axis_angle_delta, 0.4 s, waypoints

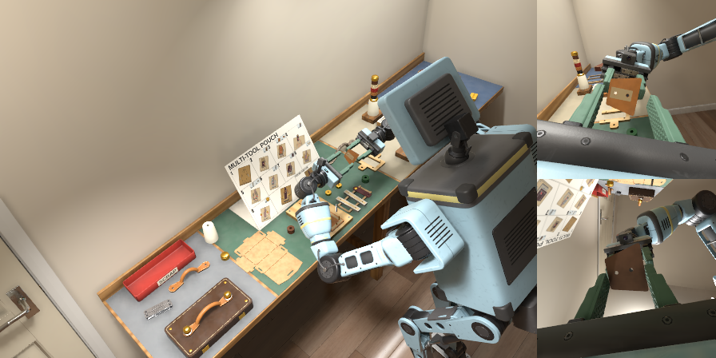R 536 -19 1009, 3 100 0, -94 2 -33, 48. L 531 43 1019, -1 -100 0, -94 1 -34, 58. Base. Camera -365 1059 2213, 59 -43 -68, -66 -74 -11

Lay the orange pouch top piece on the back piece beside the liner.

right position: 0.0 0.0 0.0; gripper: 4.3
left position: 0.7 -3.3 -1.4; rotation: -0.11 0.53 -0.84 2.5
base: 0.0 0.0 0.0
